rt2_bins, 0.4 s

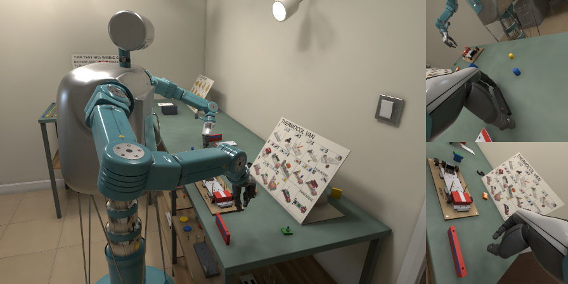R 444 -273 112, 0 0 -100, 70 72 0, 7, tips 15 31 125, 15 62 126, 6 44 74. L 360 475 13, -1 0 -100, 12 99 0, 58, tips 15 3 124, 15 -96 125, 6 -44 74. Base. Camera 287 -1023 600, 7 93 -35, 100 -6 4

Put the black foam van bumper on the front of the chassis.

0 128 128 128 128 128 128 237 128 128 128 128 128 128 128 128 128 128 128 128 128 128 128 173 127 117 127 128 139 128 128 128 128 128 128 128
